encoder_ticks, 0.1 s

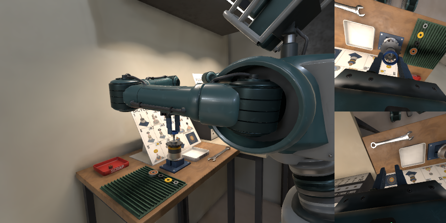R joints 104 57 -89 113 102 -99 56, 408 -243 1070, 0 -1 -100, -1 100 -1, 26. L joints 96 17 -86 92 96 -96 77, 442 16 1048, 0 0 -100, -2 100 0, 41. Torso joints 413. Base. Camera -59 558 1227, 70 -71 -13, -72 -70 -6
3227,2695,1031,3333,3203,924,2686,26,3142,2243,1075,3099,3145,958,2922,41,413,0,0,2048

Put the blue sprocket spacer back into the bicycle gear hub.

3227,2696,1031,3333,3203,924,2686,26,3116,2247,1061,3109,3119,980,2924,30,413,0,0,2048
